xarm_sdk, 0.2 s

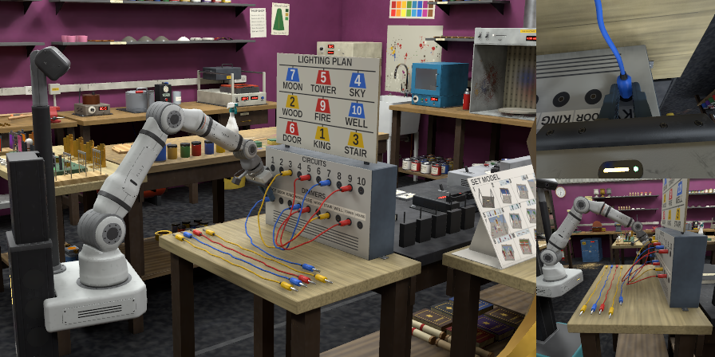R 723 235 967, 49 13 -86, -24 97 1, 17. Base. Camera -300 -2013 1587, 40 89 -22, 91 -41 0
arm.set_servo_cartesian([723.2, 234.8, 967.1, 179.7, 30.6, -166.3])
arm.set_gripper_position(134)
base.move(0.0, 0.0, 0.0)

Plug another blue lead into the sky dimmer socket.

arm.set_servo_cartesian([720.6, 233.9, 967.8, 179.7, 30.6, -166.3])
arm.set_gripper_position(235)
base.move(-0.1, 0.0, 0.0)
